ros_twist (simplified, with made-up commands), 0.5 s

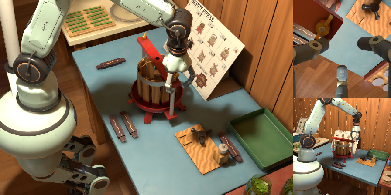R 395 -258 280, 1 0 -100, 8 -100 0, 48, tips 0 -29 146, 28 17 146, -29 17 147. Base. Camera -53 -998 1136, 28 62 -73, 91 -42 -1

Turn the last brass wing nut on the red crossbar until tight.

twist: {linear: {x: 0.056, y: 0.049, z: -0.001}, angular: {x: 0.00, y: 0.00, z: 0.65}}
gripper: {position: 0.052}
thumb: {thumb_x: 0.000, thumb_y: -0.008, thumb_z: 0.001}
index: {index_x: 0.000, index_y: 0.000, index_z: 0.000}
middle: {middle_x: 0.000, middle_y: 0.000, middle_z: 0.000}
cmd_vel: {linear: {x: 0.000, y: 0.000}, angular: {z: 0.000}}
